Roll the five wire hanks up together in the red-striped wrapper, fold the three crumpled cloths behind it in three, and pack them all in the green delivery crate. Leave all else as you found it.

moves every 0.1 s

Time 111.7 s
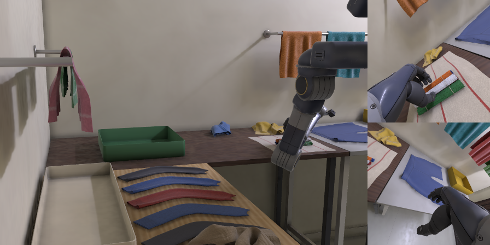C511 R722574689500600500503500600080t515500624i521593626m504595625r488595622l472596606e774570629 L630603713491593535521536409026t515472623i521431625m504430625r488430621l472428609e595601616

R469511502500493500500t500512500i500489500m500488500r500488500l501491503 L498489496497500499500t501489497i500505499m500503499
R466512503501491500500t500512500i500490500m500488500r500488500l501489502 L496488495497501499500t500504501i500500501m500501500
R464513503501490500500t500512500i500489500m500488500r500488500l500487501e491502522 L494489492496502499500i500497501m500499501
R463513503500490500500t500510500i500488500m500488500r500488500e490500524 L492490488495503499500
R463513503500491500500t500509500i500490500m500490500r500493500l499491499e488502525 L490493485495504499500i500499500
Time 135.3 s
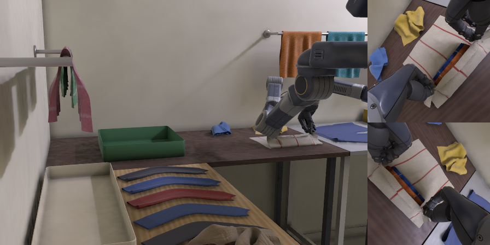C511 R651602726521591464455542579000t516542625i522552626m508549626r487547622l472549610e719557686 L606602714501591458501458409000t514462625i521449626m504452625r487453621l472451609e585577644

hold
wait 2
R500500500499500500500 L500500500499500500500
R500500501 L499500501498500500500
R499500503498500499500 L499501502497500500500
R499501504497500498500 L499502503496500500500
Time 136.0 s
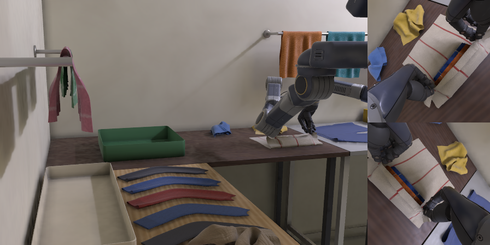C511 R651602726521590463455543578000t516542625i522552626m508549626r487547622l472549610e718557686 L606602715501590456501456410000t514462625i521449626m504452625r487453621l472451609e585575646

R499503505496500497500 L498502505496500500500
R499504506495500497500 L498503506495500500500
R499504506495500497500 L499504505494500500500
R499504505495500497500 L499504505495500500500
R499504503496500498500 L498504504496500500500
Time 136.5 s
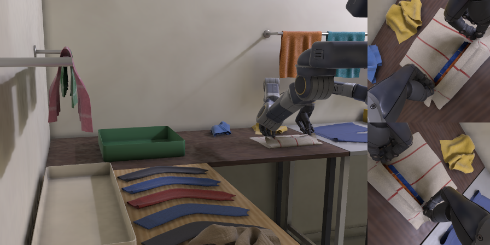C511 R650604730527585454458553573000t516542625i522552626m508549626r487547622l472549610e710554688 L605604718501585447501447415000t514462625i521449626m504452625r487453621l472451609e588570650

R500503502497500498500 L499504502496500500500
R500502502 L499503501497500500500
R500501501499500499500 L499501501
L500500500
hold
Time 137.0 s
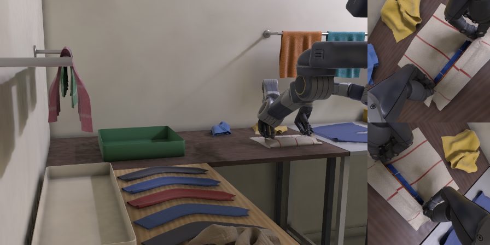C511 R650605731529582451459557571000t516542625i522552626m508549626r487547622l472549610e707553688 L604606719501582443501443418000t514462625i521449626m504452625r487453621l472451609e589567652

hold
Rt503535481m497488493 L500500499499500500500
Rt502525488i497486494m497494495r500504500l500504500 Lt501492497i500504498m500498499r500496501l499496501
Rt500504496i498501498m497504498r500512500l499509500 L500499499t501502499i500494500m500490500r500492500l499489501
Rt499489500i499509500m498513500r500516500l500515500 Lt501508500i500486501m500485501r500482502l500485501
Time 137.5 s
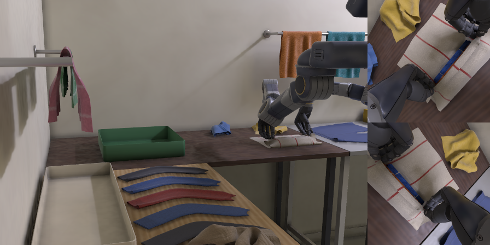C511 R650606731529582451459557571000t515542623i521555626m505553625r487555622l471556609e707553688 L604606719501582442501442418001t515462624i521446625m504446625r487447621l471444610e589566653

Rt500486500i500514500m499513499 Lt501510500i500487500m500487501r500486500l501487500
Rt500485501i500511499m499512500r500507500 Lm500493500l501494499
Rt500494501i500504499m499505500l501504500 Lt500503500i500498499l501497499
Rt500499500m500501500
Ri500499500m500499500
Rt500501500i500499500
hold
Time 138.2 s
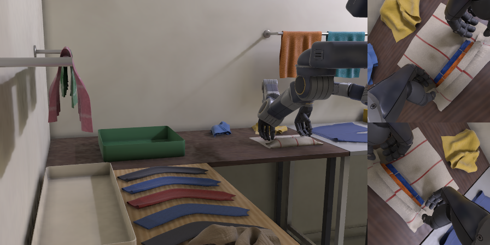C511 R650606731529582451459557571021t515529624i521564625m504565625r487565622l473567610e707553688 L604606719501582442501442418020t515471625i521436625m504436625r487435622l473433609e589566653

hold
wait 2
R500500500 L500500500501500500500
R499501501502500501500 L500500501503500500500
R498501503504500502500 L500501503504500500500
R498501504505500503500 L500502505506500500500
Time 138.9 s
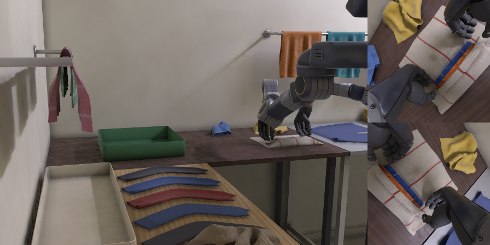C511 R649606732527584454458554573020t515529624i521564625m504565625r487565622l473567610e707554688 L604606721501584446501446416020t515471625i521436625m504436625r487435622l473433609e589567652

R497501506506500504500 L500502506507500500500
R497501508507500504500 L499501507509500501500
R497499508508500505500 L498498508510500501500
R498497508509500505500e511501500 L497497508510500500500
R499495508509500505500 L497495508509500500500
